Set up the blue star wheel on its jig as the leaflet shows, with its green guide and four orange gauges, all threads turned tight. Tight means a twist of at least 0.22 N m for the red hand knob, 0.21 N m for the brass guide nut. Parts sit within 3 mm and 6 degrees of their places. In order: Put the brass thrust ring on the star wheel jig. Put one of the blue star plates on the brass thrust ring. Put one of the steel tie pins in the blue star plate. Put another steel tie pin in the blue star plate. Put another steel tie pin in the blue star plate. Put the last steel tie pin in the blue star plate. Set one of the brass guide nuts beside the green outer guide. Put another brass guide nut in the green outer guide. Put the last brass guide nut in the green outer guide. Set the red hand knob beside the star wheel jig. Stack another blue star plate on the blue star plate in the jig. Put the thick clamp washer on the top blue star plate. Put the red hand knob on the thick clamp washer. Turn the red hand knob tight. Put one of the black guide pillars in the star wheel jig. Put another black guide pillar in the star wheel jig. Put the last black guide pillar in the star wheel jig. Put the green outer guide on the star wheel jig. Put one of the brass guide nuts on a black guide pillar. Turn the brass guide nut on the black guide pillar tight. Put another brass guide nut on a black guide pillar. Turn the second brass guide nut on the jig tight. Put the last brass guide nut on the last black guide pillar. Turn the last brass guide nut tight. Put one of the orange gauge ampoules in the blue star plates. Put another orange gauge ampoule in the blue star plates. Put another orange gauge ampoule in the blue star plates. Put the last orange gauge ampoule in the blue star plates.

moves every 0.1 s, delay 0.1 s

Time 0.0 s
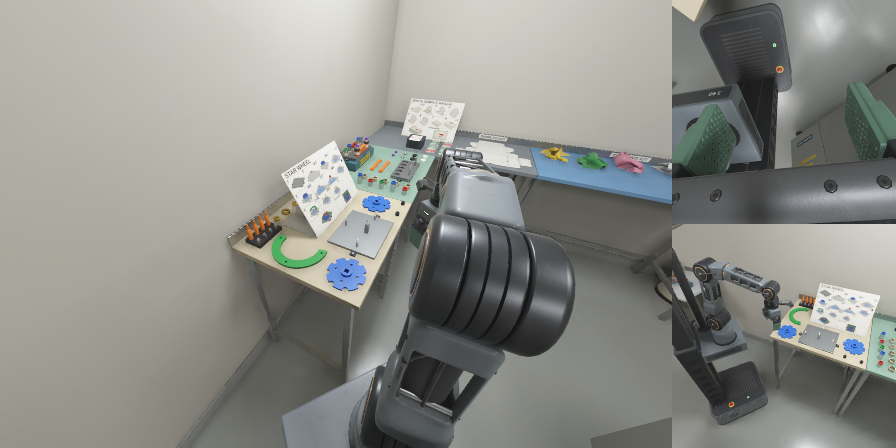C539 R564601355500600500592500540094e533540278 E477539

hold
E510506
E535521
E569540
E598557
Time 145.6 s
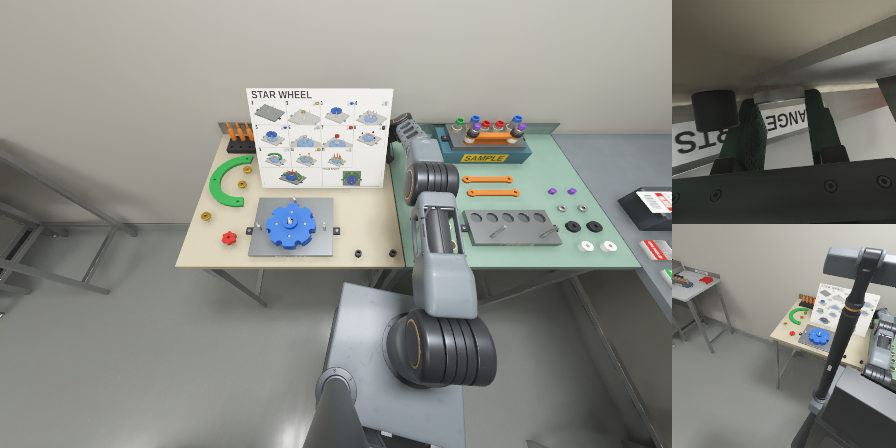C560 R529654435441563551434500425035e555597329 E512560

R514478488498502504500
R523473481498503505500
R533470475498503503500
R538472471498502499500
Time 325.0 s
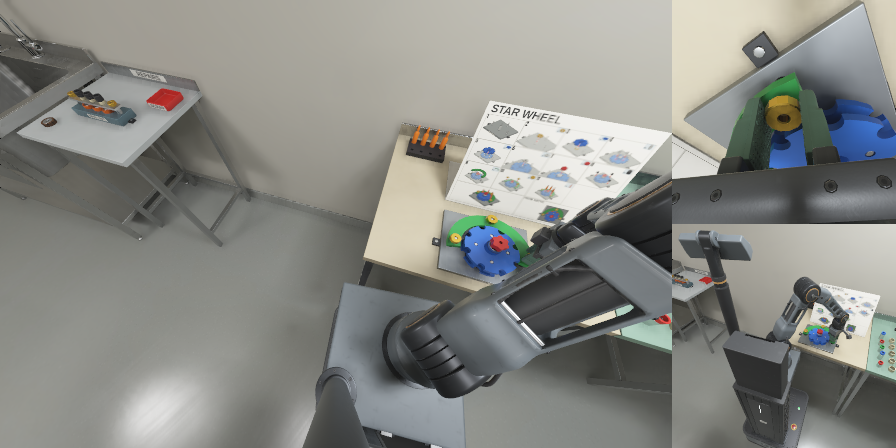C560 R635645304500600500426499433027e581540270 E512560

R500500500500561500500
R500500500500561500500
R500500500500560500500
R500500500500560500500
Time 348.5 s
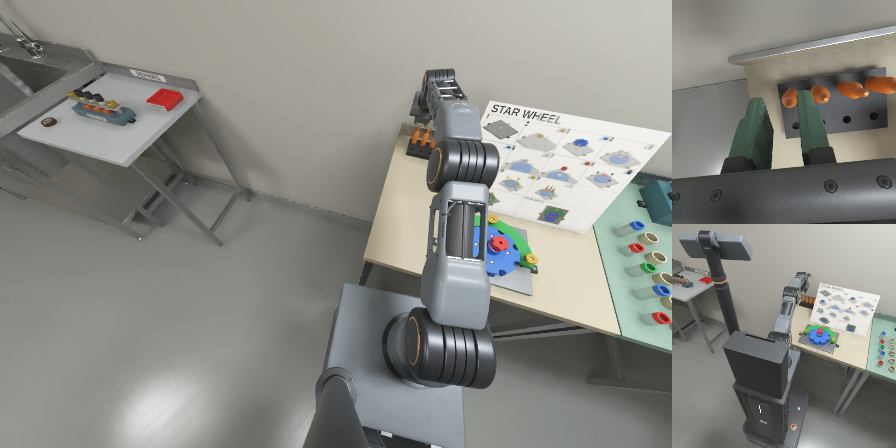C560 R579629429516587547595500469024e560576322 E512560

hold
hold
R501505500
R501512501
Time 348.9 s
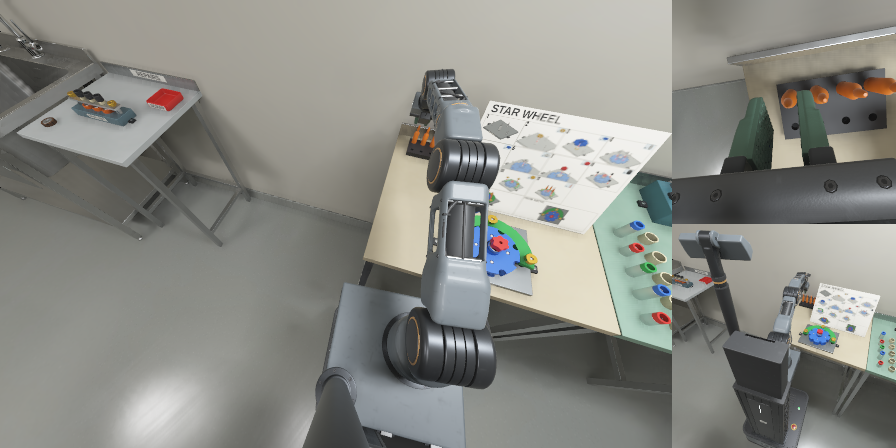C560 R579629429515587547595500469024e561577322 E512560

R501520502
R501524501
R500526500
R500524500
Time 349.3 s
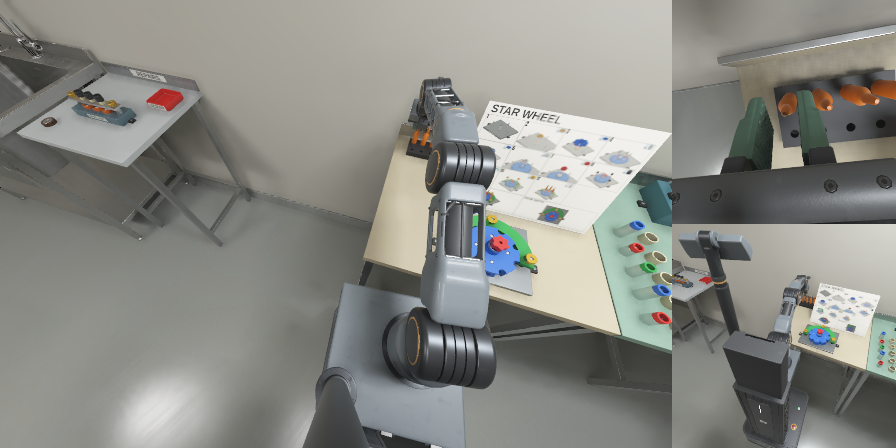C560 R579638429515587547595500469024e561580323 E512560

R500520500
R500516500
R500509500
hold
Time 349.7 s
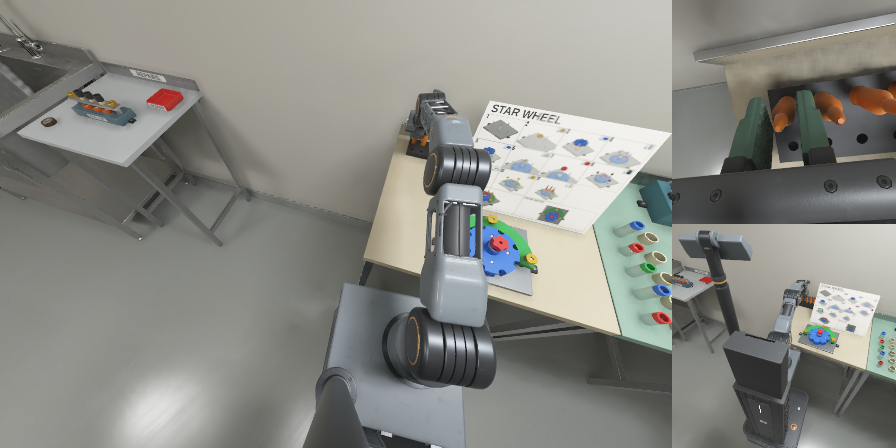C560 R579646429515587547595500469024e561583324 E512560

hold
R500500500500500500493
hold
hold
hold
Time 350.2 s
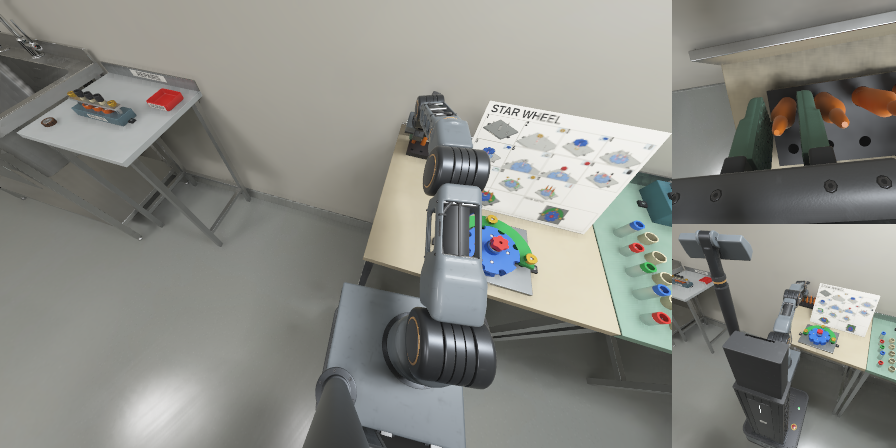C560 R579646429515587547595500469021e561583324 E512560

R500499500500500500493
hold
hold
hold
R500494500
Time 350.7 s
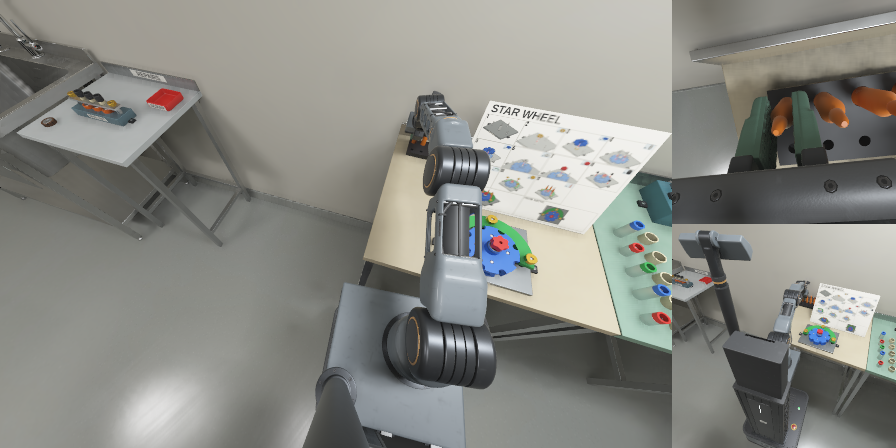C560 R579646430515587547595500469017e561583324 E512560

R500486499
R501475498500499500500
R501468493499497500500
R501464480496492499500
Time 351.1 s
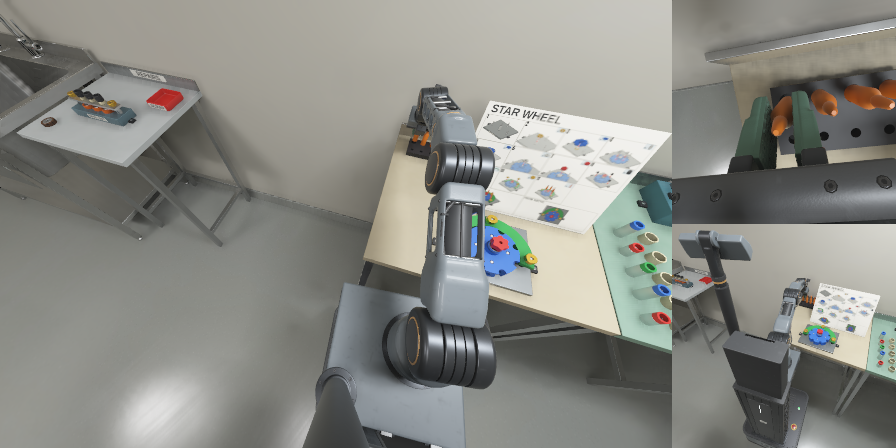C560 R579639429515587547595500470017e561580323 E512560

R502465465493486497500
R504470454491480497500
R506477448490477497500
R508484444490475498500
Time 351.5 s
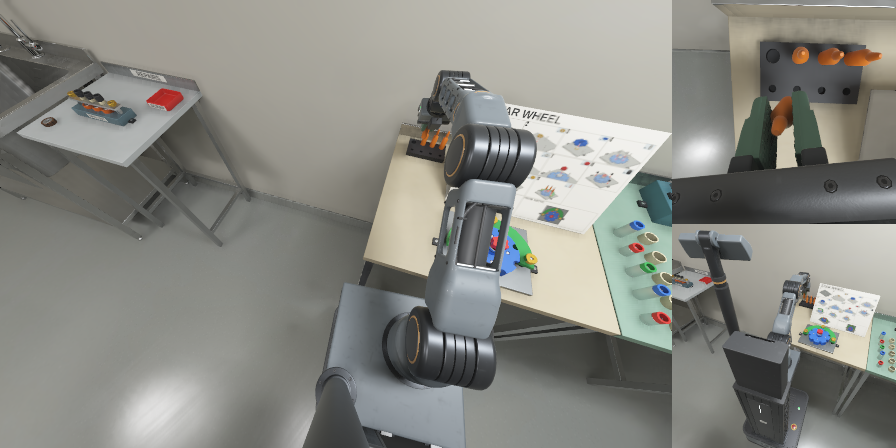C560 R580625414508591541600494493017e562564314 E512560

R509488443490474499500
R512492443491473499500
R514494443492472500500
R516497443493471500500
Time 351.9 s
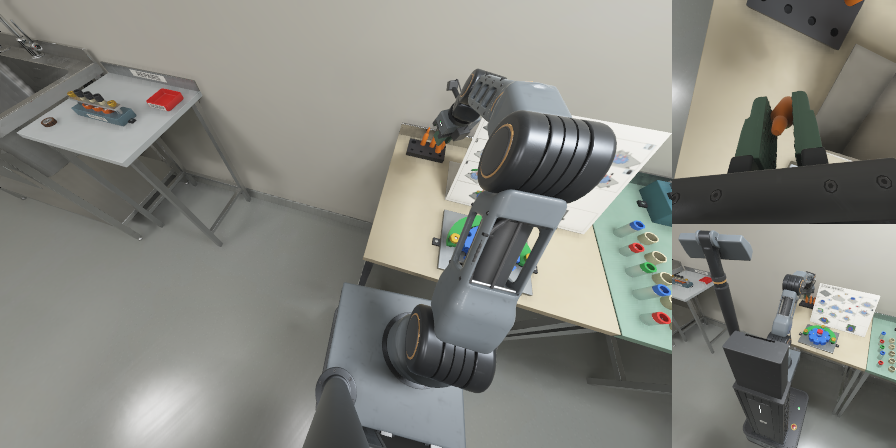C560 R586620387495595529593494536017e565546295 E512560

R518498443493470501500
R520500444494470502500
R521502446495471503500
R524504446496470504500
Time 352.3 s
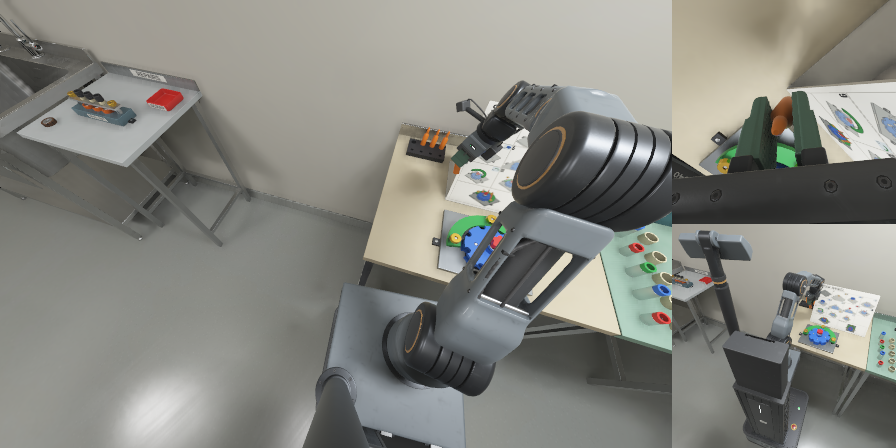C560 R592619367484597519574499568017e566542287 E512560

R526505447497470505500
R528506449498470506500
R529507451499471507500
R532509452500471508500
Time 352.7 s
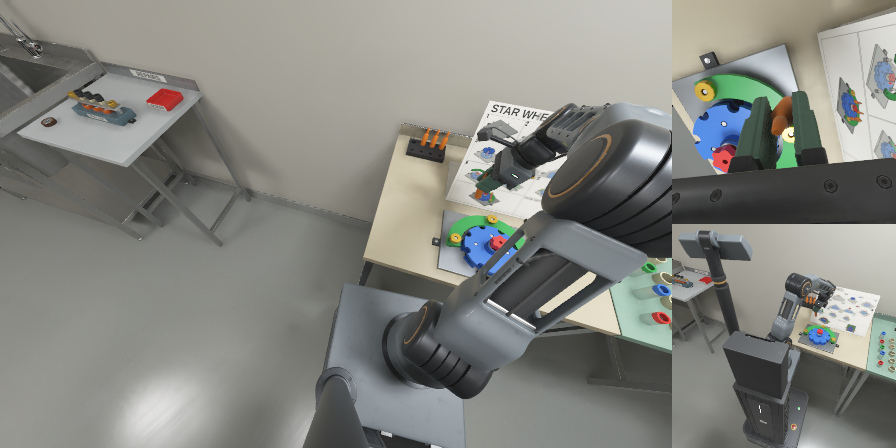C560 R603621345471596506538506592017e571540280 E512560

R534511452501472508500
R535513454501473509500
R535514457502474509500
R534515462503476509500
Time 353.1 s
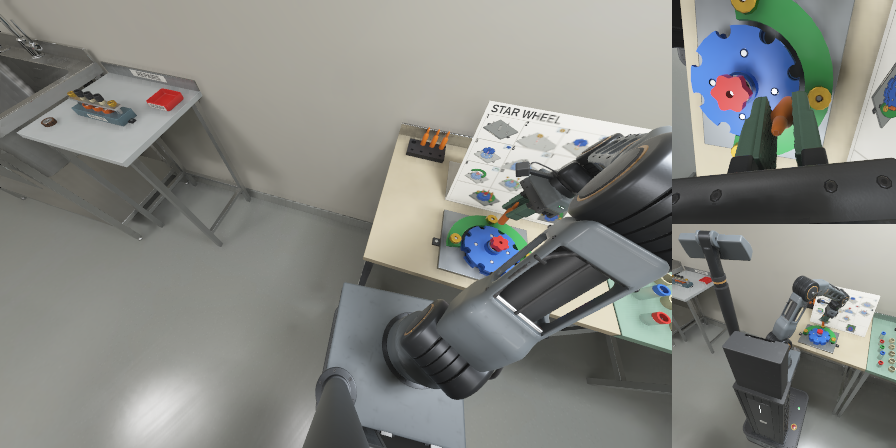C560 R619626323458590493494505600017e583543278 E512560

R530516468503480508500
R520514478502487505500
R511512488501492503500
R505507495
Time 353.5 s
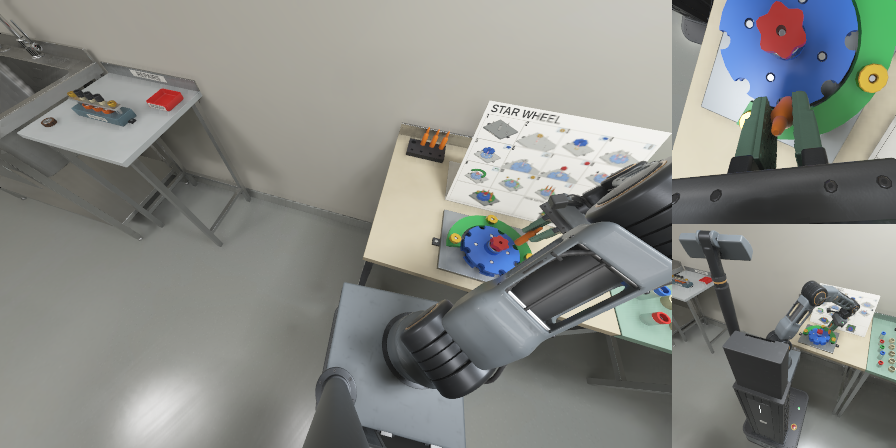C560 R628632314452587487473500596017e591548278 E512560

hold
hold
hold
R500504500
R500509500499500499500
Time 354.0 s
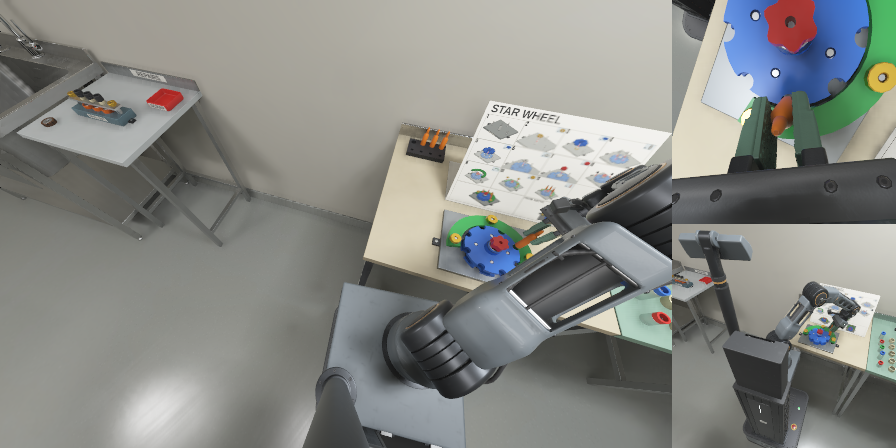C560 R629633313452587486472500596017e591549278 E512560

R500513500
R500515501
R500516500
R500515500
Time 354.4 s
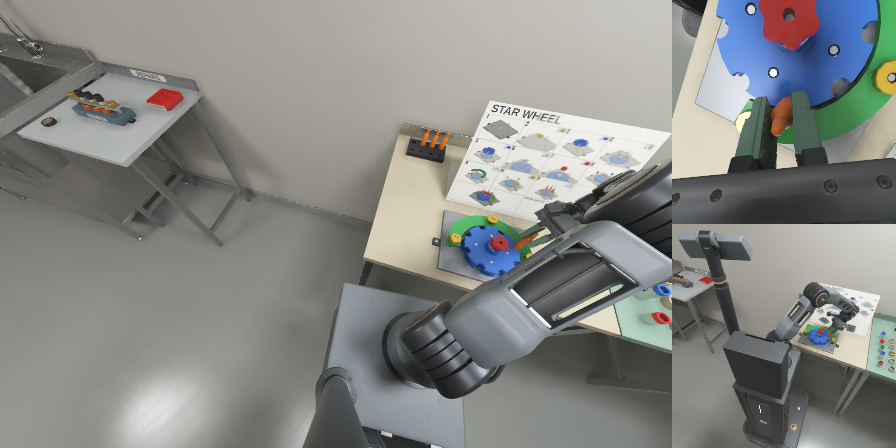C560 R629638313453587485472501596017e593551280 E512560

R500513500
R500512500
R500507500
hold
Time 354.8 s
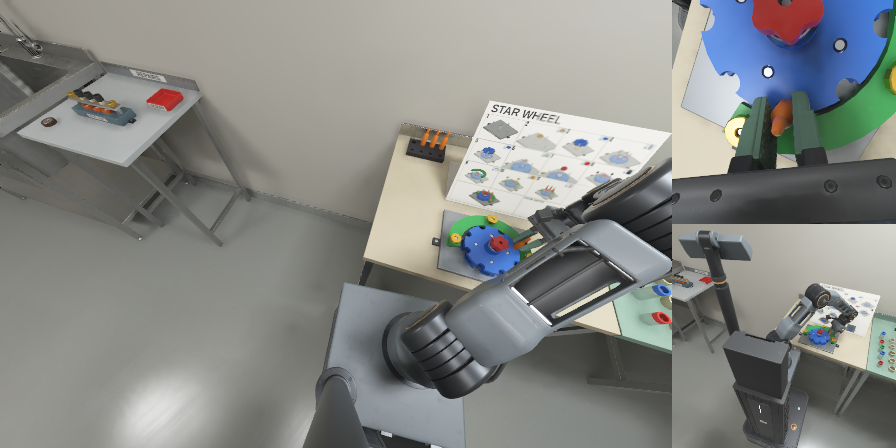C560 R629644313453587485472501596017e595553281 E512560

hold
R500500500500500500510
hold
hold
hold
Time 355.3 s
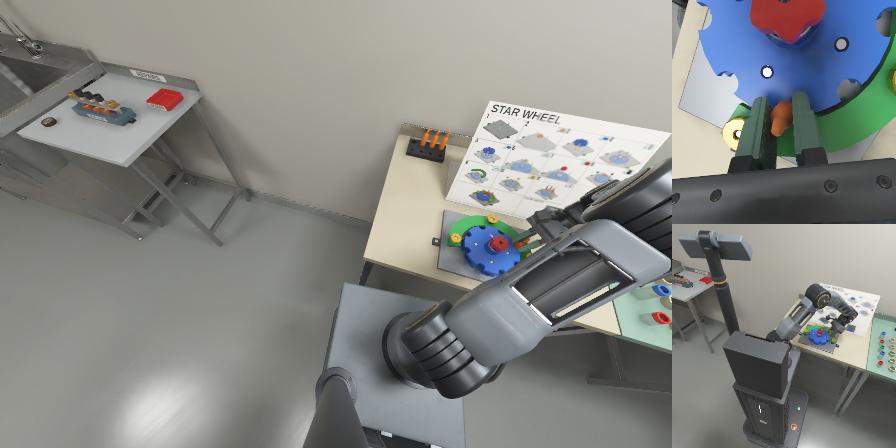C560 R629644313453587485472501596019e595553281 E512560

hold
hold
hold
hold
R500494500
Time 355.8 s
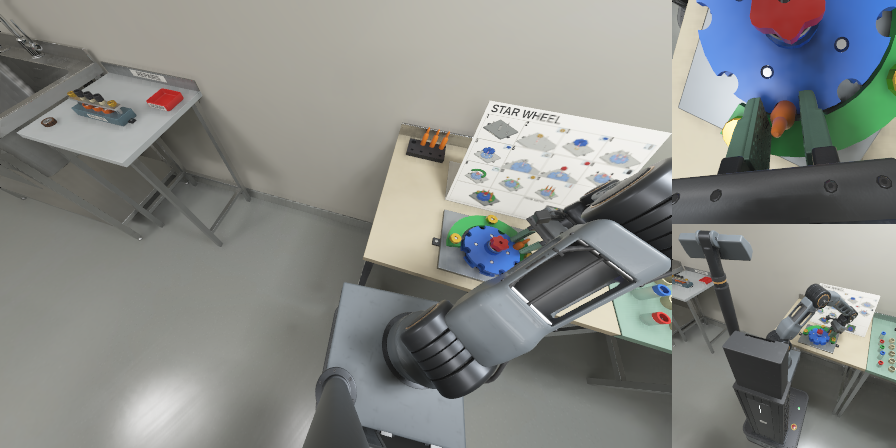C560 R629644313453587485472501596027e595553281 E512560

R500486500500500500497
R500472500
R498462502501500500500
R488459511504498498500
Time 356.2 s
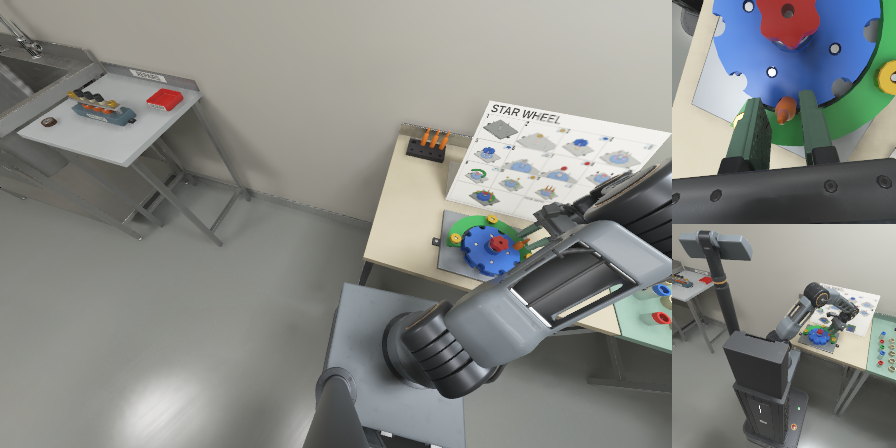C560 R629636313453587485472501596025e593550280 E512560

R478463523507495495500
R471469532510494493500
R469474536511493492500
R469478539511493492500
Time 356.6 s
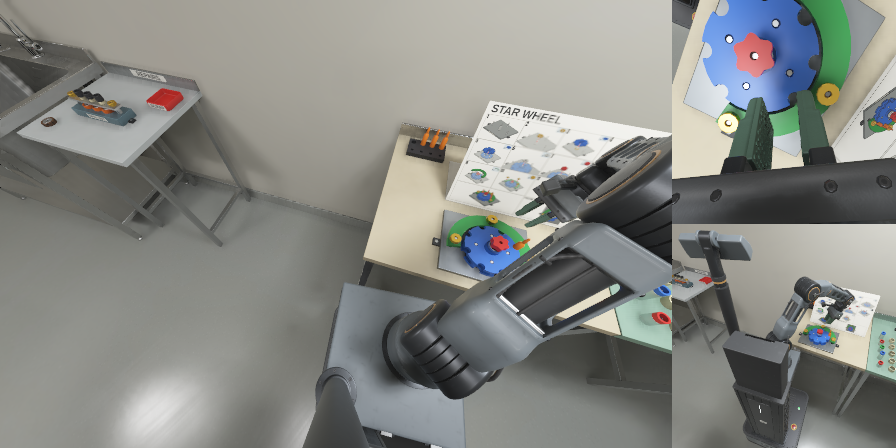C560 R618620326462592494464491593024e579541276 E512560

R470480541511492492500
R471482543512492491500
R472483545512492490500
R474485546511492490500
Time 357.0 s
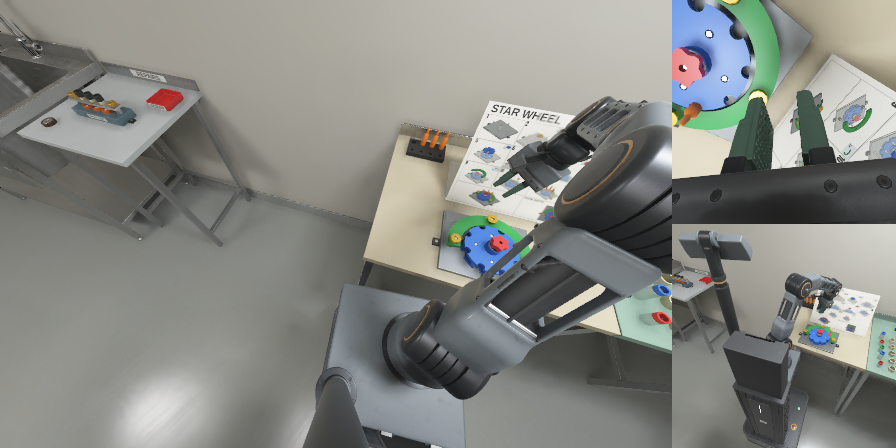C560 R607613341474596504453483586024e571538276 E512560

R477487548511492489500
R479489550511492488500
R480491552511491488500
R482493553510491488500
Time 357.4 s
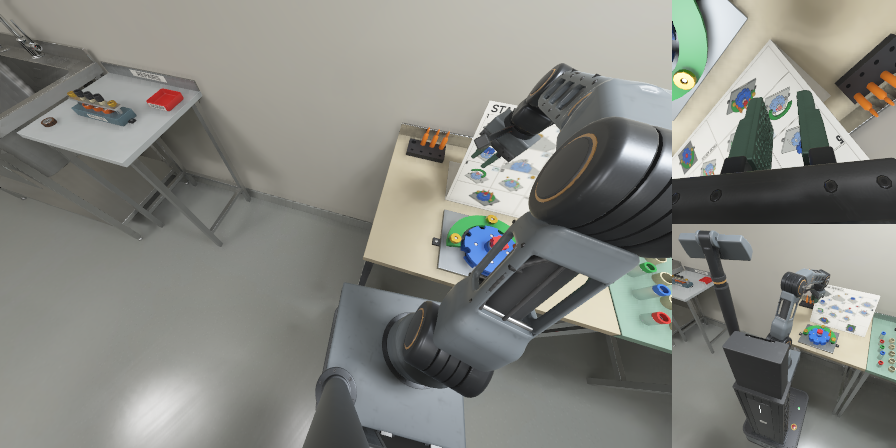C560 R596607362489598517439479577024e566538279 E512560

R485495553510491488500
R487498555510491487500
R490501555509492487500
R493504556509492487500
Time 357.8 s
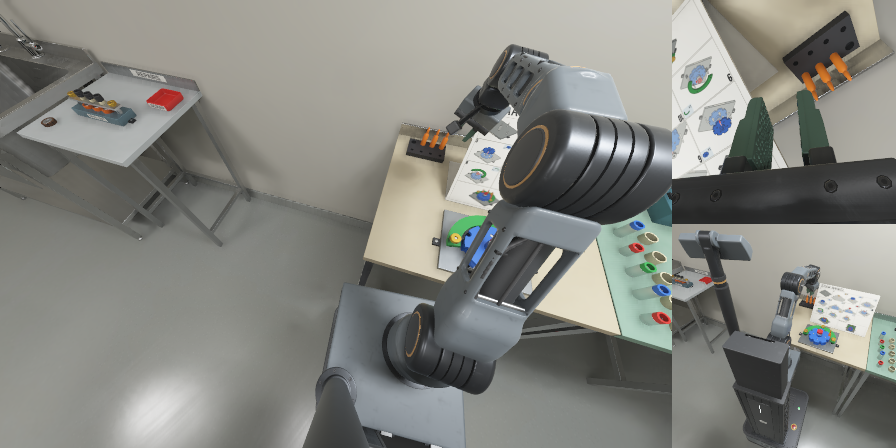C560 R589606387505595532425483564024e563544292 E512560

R494507556508492486500
R496511555508493486500
R498516554507493487500
R501524551507494488500
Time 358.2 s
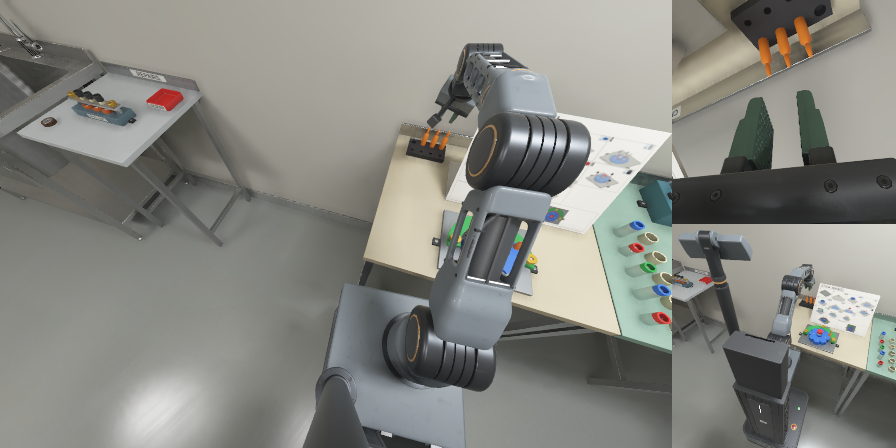C560 R587609410518589543416491553024e562555306 E512560

R502531546506495489500
R502536535504496491500
R503537523503497494500
R503530512
